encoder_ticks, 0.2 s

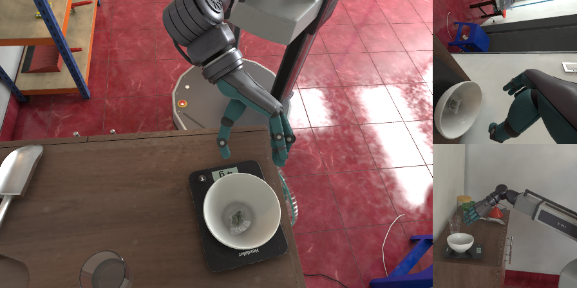R joints -23 104 97 48 -72 -118, 614 386 207, 59 40 -70, -55 84 2, 70, tips 15 5 122, 21 90 123, 4 90 123, -13 91 119, -28 91 104. Torso joints 520. Camera 852 459 636, -43 -26 -86, -62 79 7
1789,3228,97,2594,1226,709,70,15,5,122,21,90,123,4,90,123,-13,91,119,-28,91,104,520

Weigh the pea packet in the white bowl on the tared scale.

done
